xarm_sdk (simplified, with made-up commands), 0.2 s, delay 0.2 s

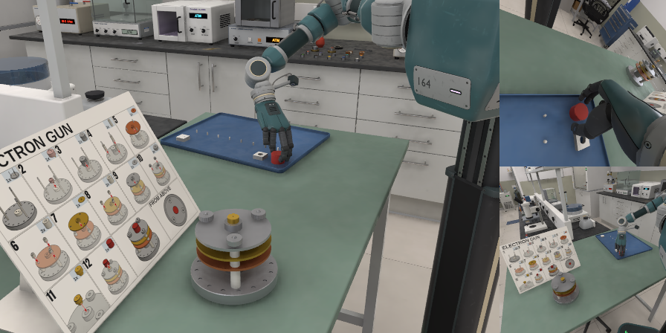R 213 -396 31, 0 0 -100, 5 100 0, 50, tips 15 14 125, 24 79 126, 6 80 125, -10 40 66, -22 39 60. Base. Camera 805 635 523, -40 -82 -41, -90 44 -1
arm.set_servo_cartesian([213.4, -395.8, 31.0, -179.8, 0.2, 177.2])
arm.set_gripper_position(444)
arm.move_thumb(15.0, 14.2, 124.6)
arm.move_index(23.8, 79.0, 125.7)
arm.move_middle(6.1, 79.6, 125.2)
arm.move_ring(-9.5, 40.0, 66.1)
arm.move_little(-21.5, 38.8, 60.0)
base.move(0.0, 0.0, 0.0)

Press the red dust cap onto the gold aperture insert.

arm.set_servo_cartesian([213.5, -395.9, 31.2, -179.9, 0.3, 177.3])
arm.set_gripper_position(345)
arm.move_thumb(15.1, 20.2, 124.6)
arm.move_index(23.8, 71.6, 125.8)
arm.move_middle(6.1, 73.4, 125.2)
arm.move_ring(-9.5, 39.9, 66.1)
arm.move_little(-21.4, 38.8, 60.1)
